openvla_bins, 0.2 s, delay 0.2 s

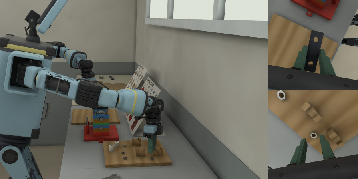R 80 271 1477, -3 98 20, 39 -17 91, 31. L -284 51 2021, 10 99 -10, -94 6 -35, 27. Base. Camera 648, 3 -98 -22

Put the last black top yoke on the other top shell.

128 128 128 128 128 128 71 141 130 93 129 89 119 36 128 128 128
